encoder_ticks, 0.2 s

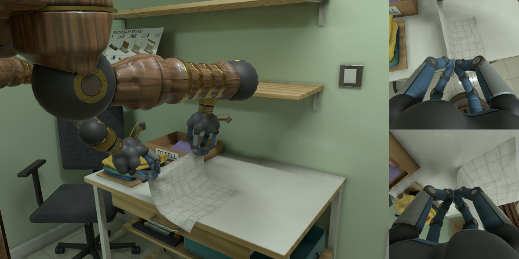R joints 11 84 -98 61 96 -71 -142, 816 67 143, 0 20 -98, -98 -20 -4, 3, tips 0 -13 176, 9 0 175, 1 10 175, -11 -3 175. L joints 38 86 -126 142 11 -84 -116, 549 71 149, 70 -16 -69, 33 -79 51, 2, tips 0 13 176, 11 1 175, 2 -9 175, -10 3 174. Torso joints 332. Base. Camera -221 -721 617, 76 59 -28, 61 -79 -4
2169,3004,930,2746,3143,1243,429,3,0,-13,176,9,0,175,1,10,175,-11,-3,175,2479,3027,610,3669,2176,1096,727,2,0,13,176,11,1,175,2,-9,175,-10,3,174,332,0,0,2048

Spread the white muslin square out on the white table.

2185,2995,936,2755,3143,1253,414,0,0,4,165,-15,0,156,0,-15,156,15,0,157,2444,3025,612,3656,2201,1067,715,0,0,-4,165,-14,0,157,0,16,157,15,0,157,332,0,0,2048
